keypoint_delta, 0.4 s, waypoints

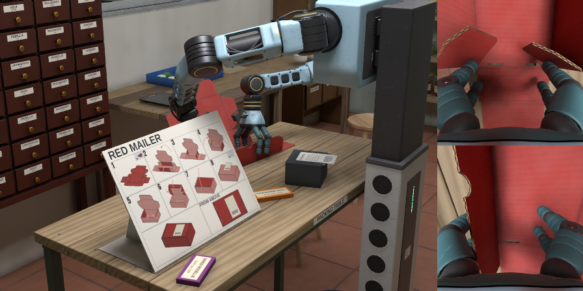R 103 709 1984, -2 96 -27, -69 18 70, 80, tips 19 -48 131, 19 48 131, -19 48 131, -19 -48 131. L -55 702 1891, 28 93 23, 71 -4 -70, 94, tips 18 55 131, 19 -55 131, -19 -54 131, -19 55 131. Base. Camera 739, 0 33 94, 100 1 0

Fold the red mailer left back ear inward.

R497511505502494495508500486t500501500i500500500m500519497r500500500 L509512525509492512516494506t501499501i500502501m500500500r500500500 B500500500
